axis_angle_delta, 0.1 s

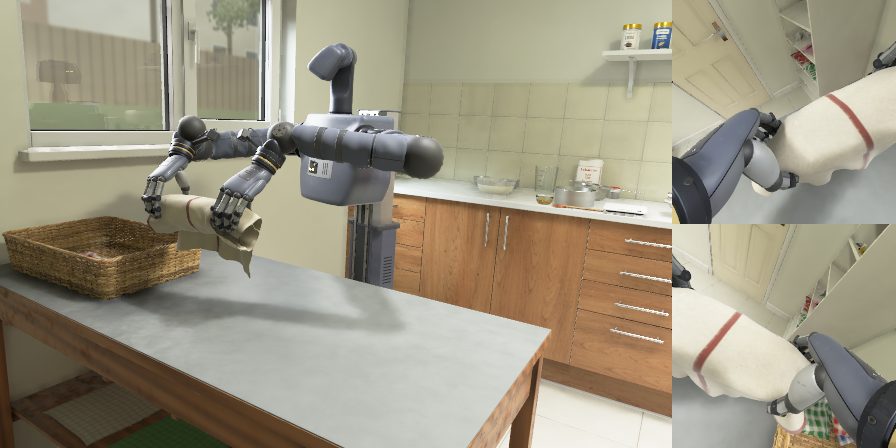R 605 55 224, -8 15 -99, 96 29 -3, 77, tips 11 1 125, 20 95 124, 4 91 125, -12 87 121, -27 89 109. L 546 245 225, 4 -26 -96, -95 -30 4, 60, tips 11 -8 124, 20 -86 125, 4 -81 125, -12 -78 122, -27 -80 109. Base. Camera 1057 1263 463, -61 -77 -21, -79 62 4

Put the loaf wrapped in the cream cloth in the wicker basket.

right position: 0.3 -1.5 0.6; rotation: 0.32 0.15 0.94 0.3; gripper: 6.3; thumb: 0.4 1.3 0.1; index: 0.1 -1.2 0.1; middle: 0.1 -0.1 0.0; ring: 0.0 0.1 0.0; little: 0.0 0.0 0.0
left position: 0.5 -1.9 0.7; rotation: -0.35 -0.91 -0.21 0.4; gripper: 4.5; thumb: 0.4 -0.5 0.0; index: 0.1 0.4 0.0; middle: 0.0 0.0 0.0; ring: 0.0 -0.1 0.0; little: 0.0 -0.1 0.0
base: 0.0 0.0 0.0
